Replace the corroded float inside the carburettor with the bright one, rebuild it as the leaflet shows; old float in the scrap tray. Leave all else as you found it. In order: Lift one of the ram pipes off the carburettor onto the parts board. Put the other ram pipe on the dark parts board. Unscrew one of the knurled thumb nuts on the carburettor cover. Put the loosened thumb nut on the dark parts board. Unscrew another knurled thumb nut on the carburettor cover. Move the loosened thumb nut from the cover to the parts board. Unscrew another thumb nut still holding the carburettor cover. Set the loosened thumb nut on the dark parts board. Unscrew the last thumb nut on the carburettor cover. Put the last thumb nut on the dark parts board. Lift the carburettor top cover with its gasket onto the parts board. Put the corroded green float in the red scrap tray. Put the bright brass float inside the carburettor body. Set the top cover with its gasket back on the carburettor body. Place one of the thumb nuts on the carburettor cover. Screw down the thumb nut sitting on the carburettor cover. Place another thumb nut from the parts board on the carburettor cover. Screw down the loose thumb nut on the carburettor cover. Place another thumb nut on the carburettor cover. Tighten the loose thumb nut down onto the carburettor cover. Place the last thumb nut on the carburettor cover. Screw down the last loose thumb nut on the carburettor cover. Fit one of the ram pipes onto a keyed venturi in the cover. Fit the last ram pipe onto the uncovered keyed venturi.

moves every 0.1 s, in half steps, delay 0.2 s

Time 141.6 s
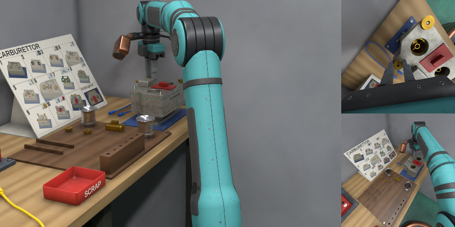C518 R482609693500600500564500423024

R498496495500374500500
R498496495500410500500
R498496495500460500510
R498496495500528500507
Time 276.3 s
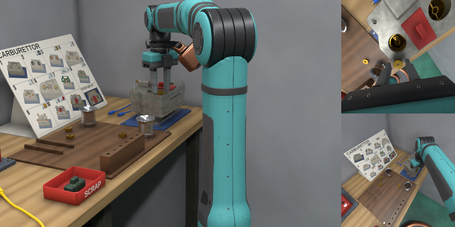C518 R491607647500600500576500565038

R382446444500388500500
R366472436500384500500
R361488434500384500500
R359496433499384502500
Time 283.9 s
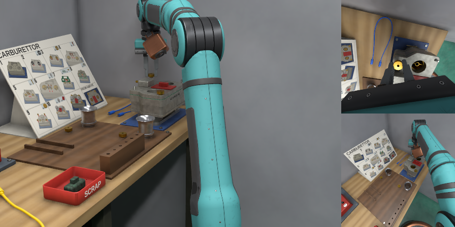C518 R482606693500600500600500501022

R499506497502544501500
R499504497500532500500
hold
hold
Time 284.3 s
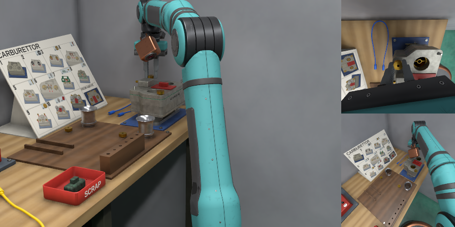C518 R482608693500600500597500478022

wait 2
R499500497
R499504497500508500500
R499504497500546500500
R499502497500588500500
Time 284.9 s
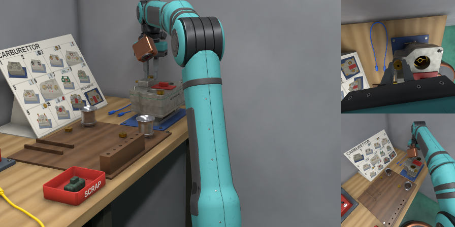C518 R482608693500600500596500474022

R499500497500622500500
R499500497500634500500
R499500497500638500500
R499500497500638500500
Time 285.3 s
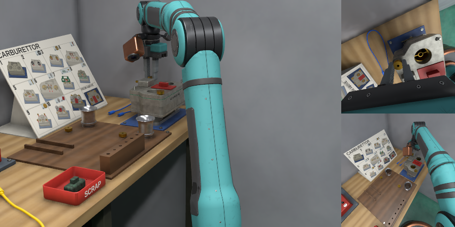C518 R482609693500600500579500438022

R499500497500640500500
R499500497500640500500
R499500497500640500500
R499500497500638500500
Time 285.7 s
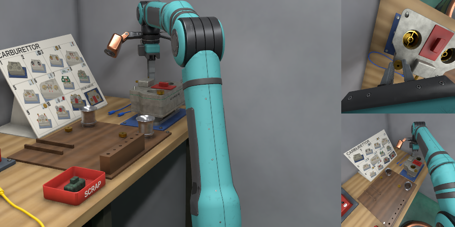C518 R482609693500600500509500400022

R499500497500638500500
R499500497500630500500
R499500497500594500500
R499500497500544500510
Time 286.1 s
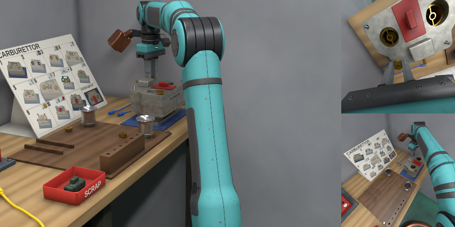C518 R482609693500600500434500425022

R499500497500474500508
R499500497500418500500
R499496497500380500500
R499496497500368500500
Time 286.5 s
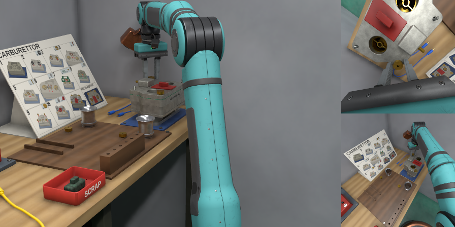C518 R482609693500600500412500453030

R499496497500366500500
R499498497500366500500
R499496497500368500500
R499496497500368500500
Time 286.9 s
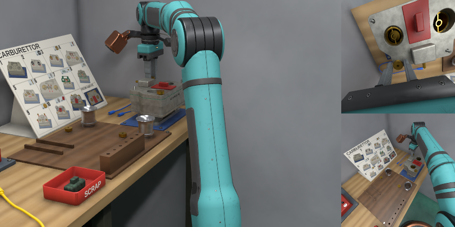C518 R482609693500600500465500406030

R501496498500368500500
R502498496500366500500
R502498496498366499500
R499498497498374499500
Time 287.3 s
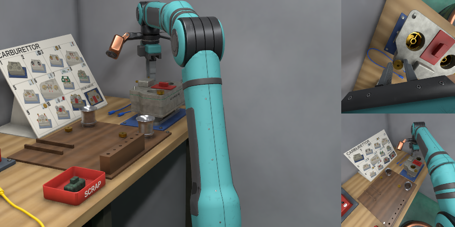C518 R482609693500600501541501409030

R499498497498410499500
R499498497500460500470
R499496497500530500500
R499496497500584500500
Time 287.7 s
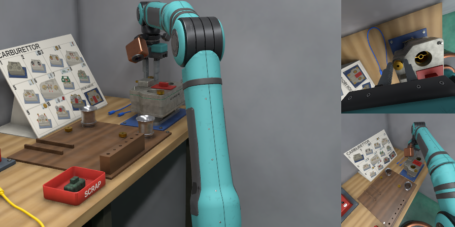C518 R482609693500600500591500459030

R499496497500620500500
R499496497500630500500
R499496497500634500500
R499496497500632500500
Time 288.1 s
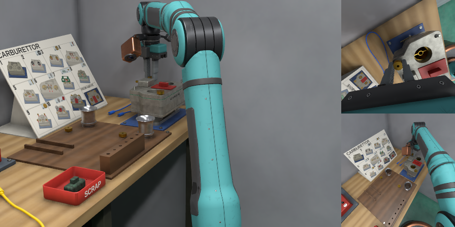C518 R482610693500600500574500432022

R499496497500634500500
R499496497500632500500
R499496497500634500500
R499496497500632500500
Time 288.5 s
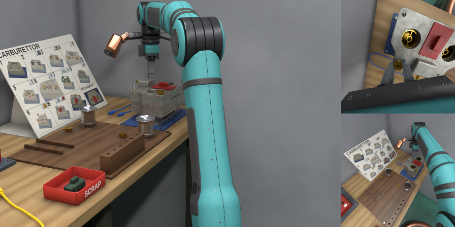C518 R482610693500600500504500400022

R499496497500634500500
R499496497500626500500
R499496497500590500500
R499496497500540500510
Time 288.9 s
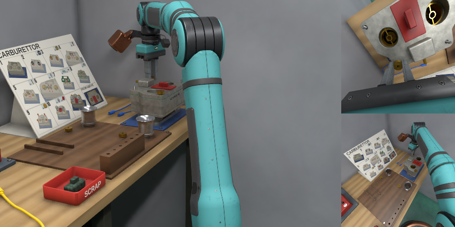C518 R482610693500600500432500426022

R499496497500472500508
R499496497500416500500
R499496497500382500500
R499496497500368500500
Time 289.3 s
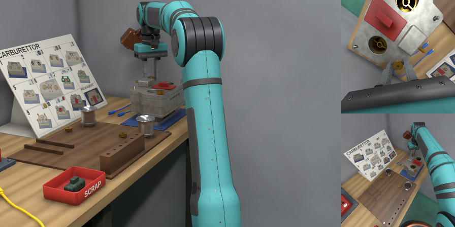C518 R482610693500600500412500453030

R499496497500366500500
R499498497500366500500
R501498498500368500500
R501498498500368500500
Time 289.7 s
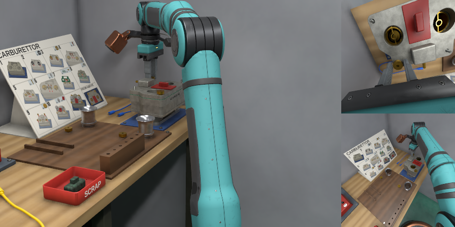C518 R482609693500600500465500406030

R501496498500368500500
R499496497498366499500
R499498497498366499500
R499498497498374499500
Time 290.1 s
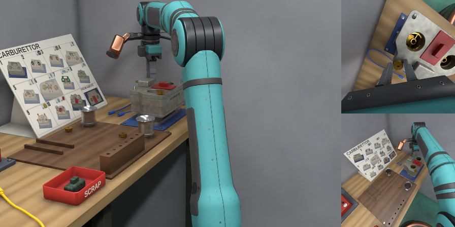C518 R482609693500600501541501409030

R499498497500410500500
hold
hold
hold
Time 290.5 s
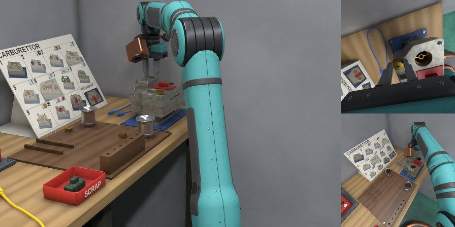C518 R482610693500600500591500459030

hold
R500496496501544498470
R500496496500588500500
R499496497500622500500
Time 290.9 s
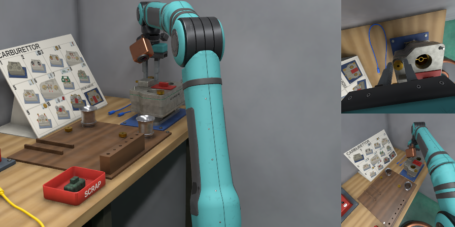C518 R482610693500600500594500465030

R499496497500632500500
R499496497500634500500
R499496497500634500500
R499496497500632500500
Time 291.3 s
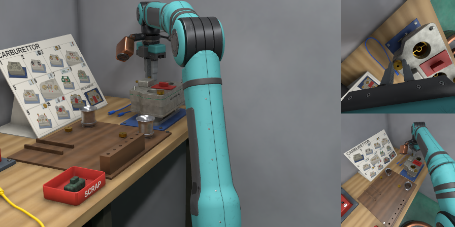C518 R482610693500600500559500419022

R499496497500632500500
R499496497500632500500
R499496497500634500500
R499496497500634500500
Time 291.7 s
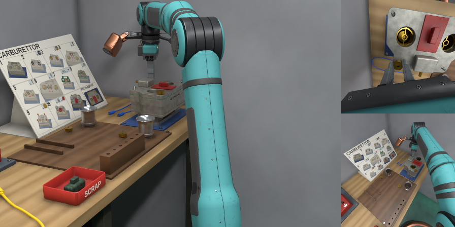C518 R482610693500600500485500401022

R499496497500626500500
R499496497500590500500
R499496497500540500510
R499496497500472500508
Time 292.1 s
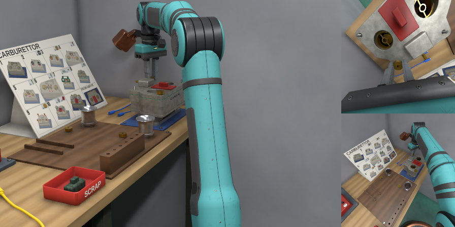C518 R482610693500600500420500440022

R499498497500416500500
R499498497502382501500
R499498497502368501500
R499496497500366500500
